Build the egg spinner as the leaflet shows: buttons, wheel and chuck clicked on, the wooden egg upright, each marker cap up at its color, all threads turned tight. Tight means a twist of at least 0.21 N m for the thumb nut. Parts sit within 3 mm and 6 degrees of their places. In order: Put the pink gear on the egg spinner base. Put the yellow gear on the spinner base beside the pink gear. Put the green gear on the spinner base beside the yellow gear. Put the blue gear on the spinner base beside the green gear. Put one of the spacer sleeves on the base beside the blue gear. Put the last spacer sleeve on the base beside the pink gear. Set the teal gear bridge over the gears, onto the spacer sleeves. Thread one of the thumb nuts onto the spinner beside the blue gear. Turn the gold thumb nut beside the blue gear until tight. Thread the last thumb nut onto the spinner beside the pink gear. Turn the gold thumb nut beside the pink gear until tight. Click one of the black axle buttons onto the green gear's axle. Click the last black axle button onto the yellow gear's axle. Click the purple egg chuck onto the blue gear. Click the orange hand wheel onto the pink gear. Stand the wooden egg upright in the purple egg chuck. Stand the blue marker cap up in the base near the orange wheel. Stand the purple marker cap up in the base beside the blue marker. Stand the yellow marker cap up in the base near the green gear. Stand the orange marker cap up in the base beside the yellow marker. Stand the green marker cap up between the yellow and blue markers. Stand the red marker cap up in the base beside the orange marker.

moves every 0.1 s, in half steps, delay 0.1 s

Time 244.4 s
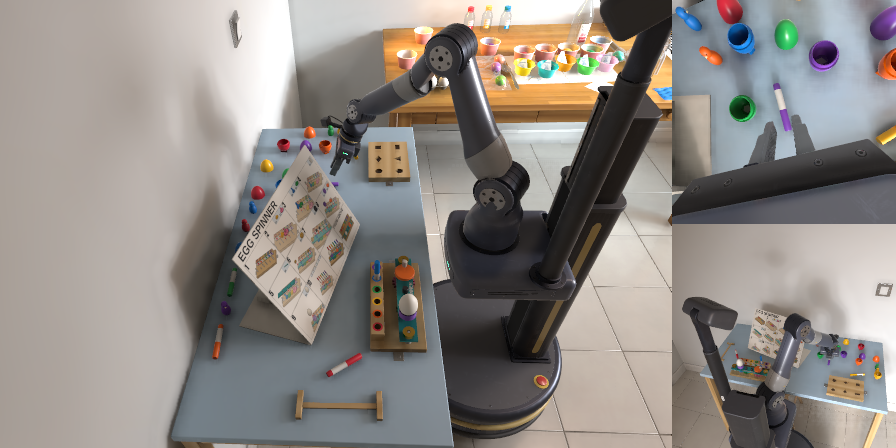C544 R488724542460591503507500600025e561612503

hold
hold
R500516500
R500534500
R499550498
R499556498
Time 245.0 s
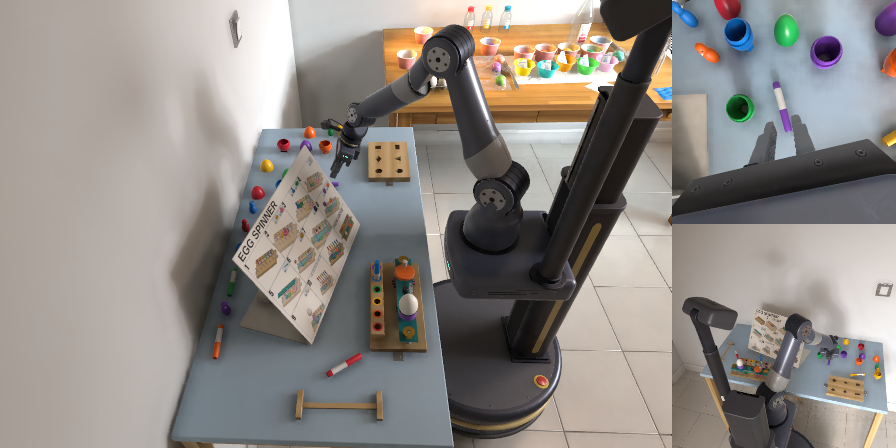C544 R488727542460591503507500600025e559614504

R500546500500502500500
R500526500
R502510499
hold
hold
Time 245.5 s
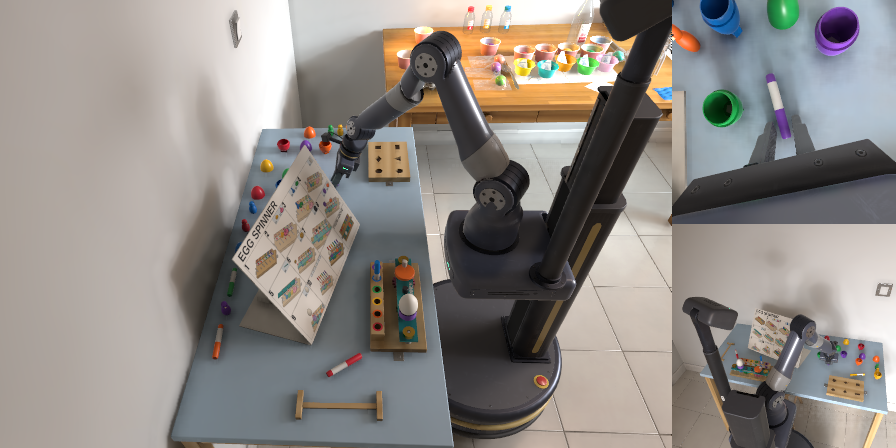C544 R488737542460591503508500600025e554618508

R500498500500500500475
hold
hold
hold
hold
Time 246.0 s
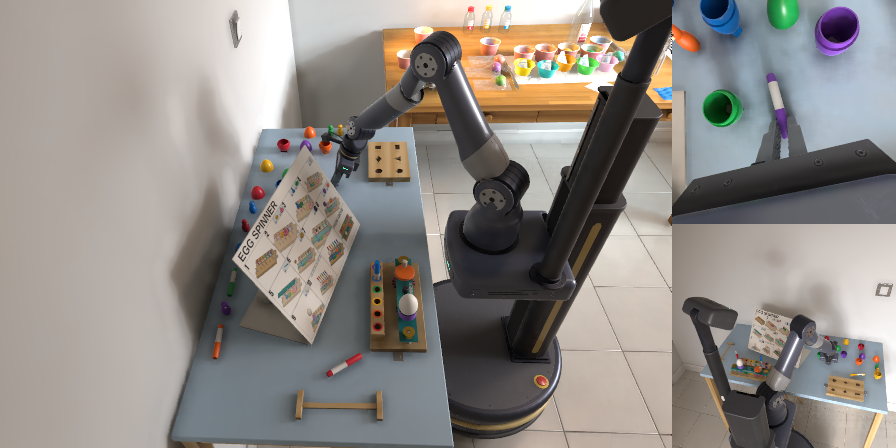C544 R487737542460591503508500600012e554618508

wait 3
R504488498498500501500
R505476497496502500500
R510454493488508497500
R515434489478516495500
R525414484468522493500
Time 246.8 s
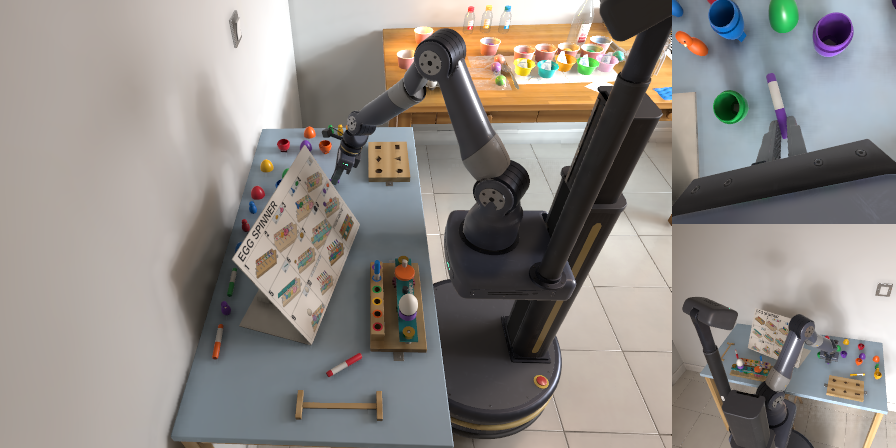C544 R488732541460592500511505599012e557616506

R532404478462526489500
R544412471458528486500
R557428462457530483500
R568452448456530481500
R573472435455530479500
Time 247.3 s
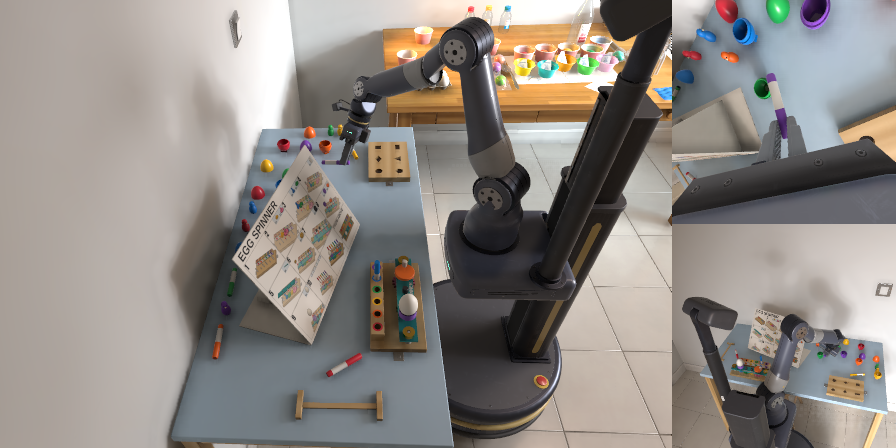C544 R499709534467592477537535586012e570608500

R565486421456530477500
R550494408457528474500
R531496393458528471500
R515496382460526470500
R508496377460524470500
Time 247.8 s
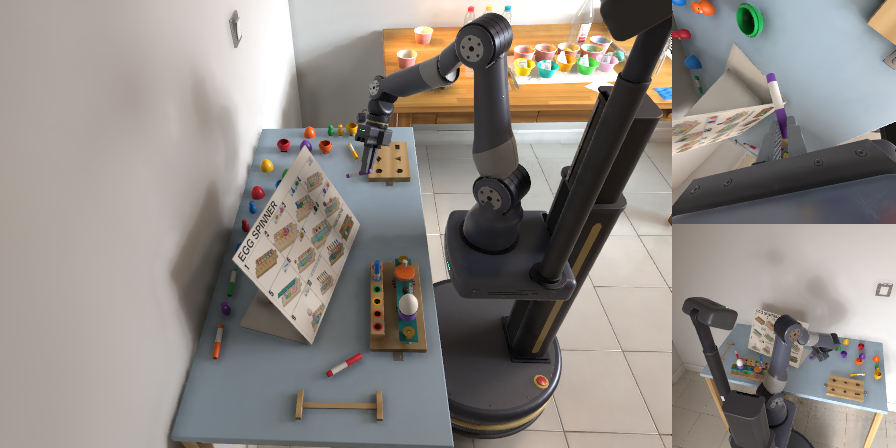C544 R514705511477583450568551553012e576605495

R506496376461524468500
R504496377461524465500
R505496378461522463500
R505498378461522463500
R504500381464520462500
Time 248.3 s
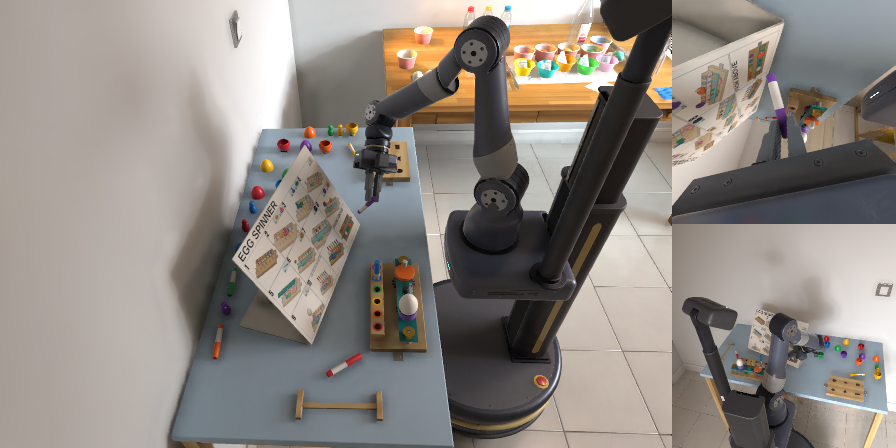C544 R515704477486566426591538518012e573604490

R503506384466516461500
R504512392467514463500
R503516412472512469500
R502516435480508476500
R502514462489504485500
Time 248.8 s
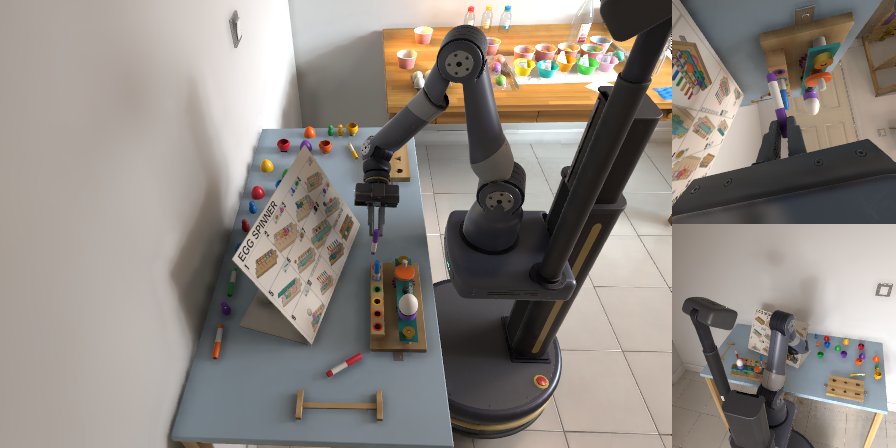C544 R516706448494545411600508497012e562608486

R500512482495502494500
R502508495
hold
hold
hold
